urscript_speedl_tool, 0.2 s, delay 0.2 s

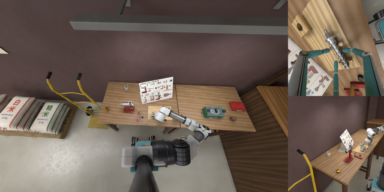R 148 1119 362, 2 93 38, -88 19 -44, 51, tips 0 -31 200, 28 16 199, -27 16 200. Base. Camera 1166, 0 87 49, 100 0 0

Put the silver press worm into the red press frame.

speedl(in_tool([0.000, 0.000, 0.000, 0.00, 0.00, 0.00]), a=5)
rq_move(201)
set_thumb([0.000, 0.016, 0.000])
set_index([0.003, 0.000, 0.000])
set_middle([0.014, -0.008, 0.000])
set_base([0.000, 0.000, 0.00])
